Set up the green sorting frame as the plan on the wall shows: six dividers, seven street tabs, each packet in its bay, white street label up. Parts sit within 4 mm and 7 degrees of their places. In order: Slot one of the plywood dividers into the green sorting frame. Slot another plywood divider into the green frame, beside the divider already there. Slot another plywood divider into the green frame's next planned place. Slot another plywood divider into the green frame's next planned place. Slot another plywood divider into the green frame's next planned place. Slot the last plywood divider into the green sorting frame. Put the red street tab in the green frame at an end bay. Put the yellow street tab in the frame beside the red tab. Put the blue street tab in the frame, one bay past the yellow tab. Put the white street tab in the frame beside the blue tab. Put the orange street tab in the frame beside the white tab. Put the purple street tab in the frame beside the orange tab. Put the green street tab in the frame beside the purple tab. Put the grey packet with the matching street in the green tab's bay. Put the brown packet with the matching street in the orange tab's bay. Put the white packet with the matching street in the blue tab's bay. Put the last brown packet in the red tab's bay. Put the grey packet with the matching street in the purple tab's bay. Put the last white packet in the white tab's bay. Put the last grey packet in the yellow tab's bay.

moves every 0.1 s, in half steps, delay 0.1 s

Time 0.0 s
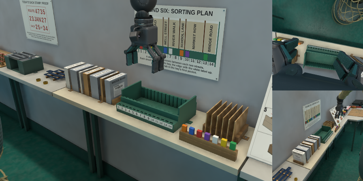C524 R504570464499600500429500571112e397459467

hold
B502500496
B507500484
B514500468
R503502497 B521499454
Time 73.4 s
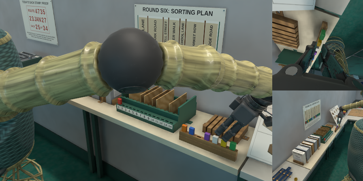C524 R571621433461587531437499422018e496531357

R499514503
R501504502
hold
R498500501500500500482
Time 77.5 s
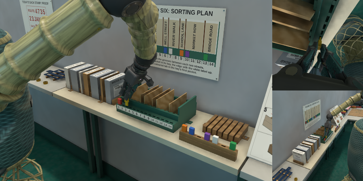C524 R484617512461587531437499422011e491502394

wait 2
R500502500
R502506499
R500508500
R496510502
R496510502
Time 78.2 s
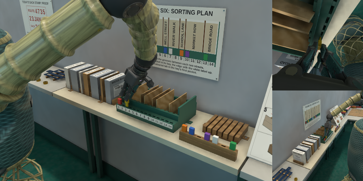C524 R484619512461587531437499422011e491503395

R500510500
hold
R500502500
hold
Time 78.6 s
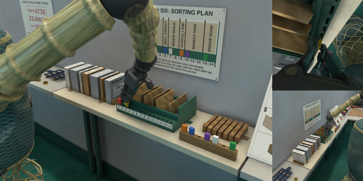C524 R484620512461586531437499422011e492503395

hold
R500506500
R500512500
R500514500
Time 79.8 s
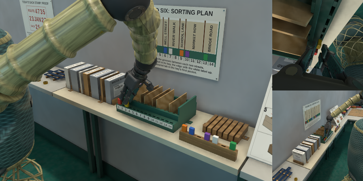C524 R484620512461586531437499422018e492504395

R505468496
R520476481
R539488464
R556496447
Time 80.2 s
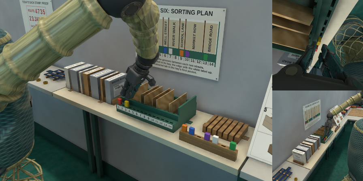C524 R489615508461586531437499422018e491503389

R568500435
R573500431
R576500427
R577500429
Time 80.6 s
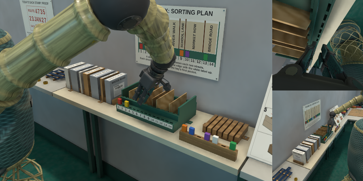C524 R504615493460586532437499422018e491507376

R576500427
R576500427
R577500429
R579500428
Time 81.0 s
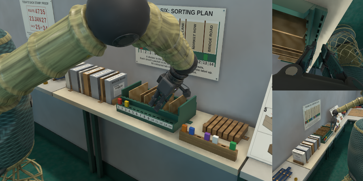C524 R521615477460586532437499422018e490513365

R579500428
R577500429
R573500431
R567502438
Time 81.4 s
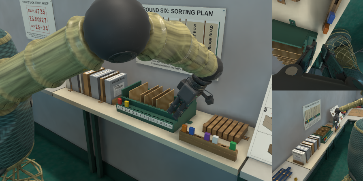C524 R538615461460586532437499422018e490518358

R555502449
R536504468
R519506483
R508504492
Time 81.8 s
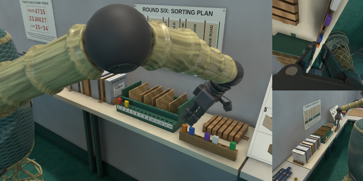C524 R547616453460586531437499422018e491521356

hold
hold
R499500503
hold
hold
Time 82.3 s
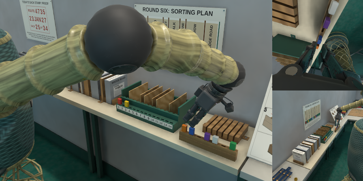C524 R547617452460586531437499422018e491521356

hold
R500510500
R499522503
R499528503
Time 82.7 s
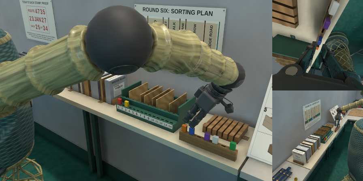C524 R547619452460586531437499422018e492522357

R500526500e506516498
R500514500
hold
hold
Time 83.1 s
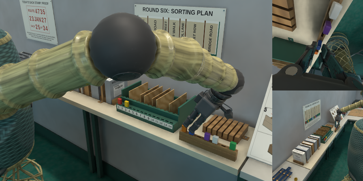C524 R547623452460586531437499422018e493524357

R498500501499500498482
hold
hold
hold
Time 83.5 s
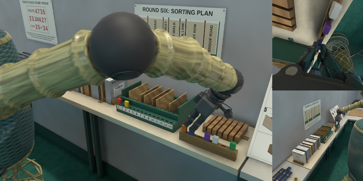C524 R547623452461587531437499422011e492524357

R498492501
R498482501
R501464502
R501444502
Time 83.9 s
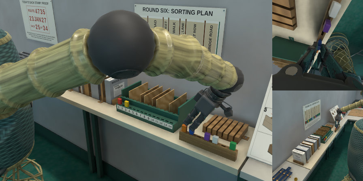C524 R547619452461587531437500422011e491522356

R490440508
R478450520
R460468540
R442486559
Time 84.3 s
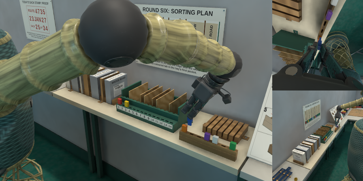C524 R543608457461587531437500422011e489516357

R428496571
R423498575
R421498576e503482527
R423498575
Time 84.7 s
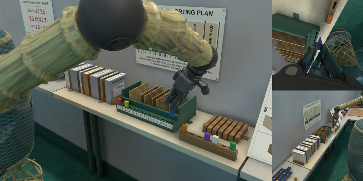C524 R529608471461587530437499422011e488512361

R422500578
R422500578
R422500578
R423504575
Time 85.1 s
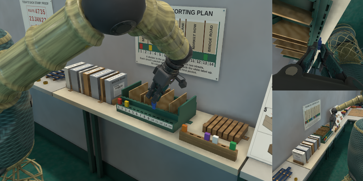C524 R510608490461587531437499422011e489505373

R430516566
R446532553
R466538533
R485534515
